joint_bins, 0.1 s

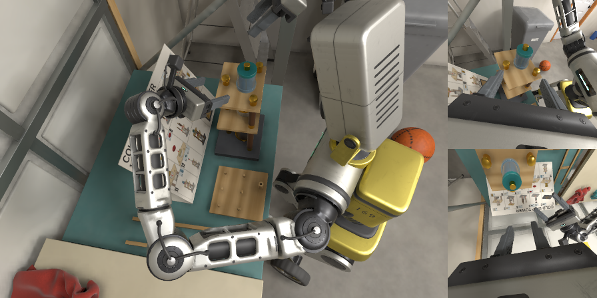R joints 137 34 -69 94 -68 97 -139, 357 -77 534, 54 36 -76, -55 83 0, 36. L joints 108 45 -76 92 -32 74 -45, 397 53 414, -18 -84 -52, -98 20 1, 76. Torso joints 285. Base. Camera 112 405 971, 28 -36 -89, -85 -53 -5

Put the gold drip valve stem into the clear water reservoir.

129 129 130 129 126 126 128 84 128 128 128 128 128 128 128 176 128 128 128 128
